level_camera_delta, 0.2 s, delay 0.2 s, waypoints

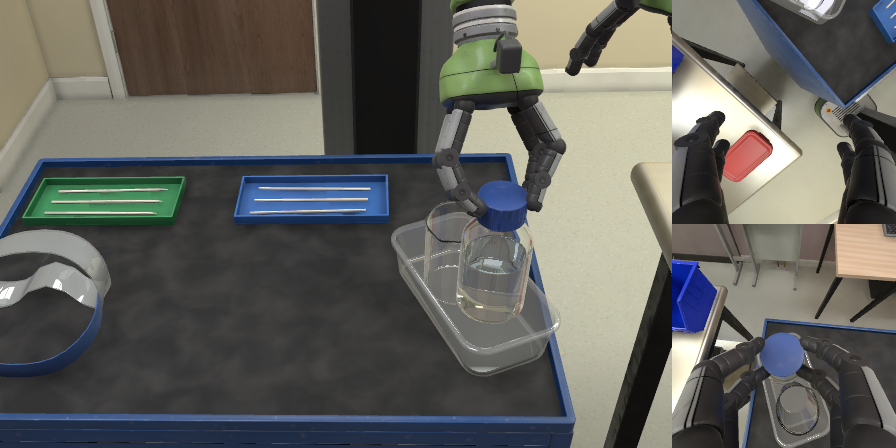R 138 457 591, 6 79 -61, -100 0 -9, 36, tips 19 -27 146, 18 25 147, -18 21 146, -18 -23 146. L 326 444 782, -5 100 -4, -67 -1 74, 126, tips 18 74 147, 18 -74 147, -18 -74 147, -18 74 147. Camera 1595, -2 63 78, 100 4 0

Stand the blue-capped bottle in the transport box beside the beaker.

R499538501499500500486t500513496i500480493m500481493r500520493 L499500500500501500500
